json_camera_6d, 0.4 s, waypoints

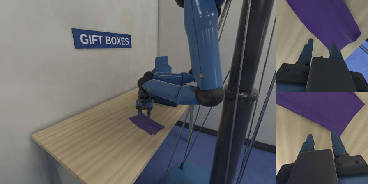R 70 113 921, -1 95 31, -97 -8 22, 45. L 40 159 783, 3 91 41, 97 7 -21, 43. Base. Camera 471, -4 -95 -31
{"right": {"position": [0.070, 0.113, 0.921], "rotation": [-0.232, 0.303, -0.924, -0.973, -0.082, 0.217], "gripper": 0.045}, "left": {"position": [0.040, 0.159, 0.783], "rotation": [0.223, -0.408, 0.885, 0.974, 0.070, -0.214], "gripper": 0.043}, "base": [0.000, 0.000, 0.000]}

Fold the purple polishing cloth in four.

{"right": {"position": [0.079, 0.146, 0.891], "rotation": [-0.639, 0.219, -0.737, -0.769, -0.186, 0.612], "gripper": 0.045}, "left": {"position": [0.012, 0.173, 0.818], "rotation": [0.620, -0.422, 0.661, 0.771, 0.177, -0.611], "gripper": 0.043}, "base": [0.000, 0.000, 0.000]}
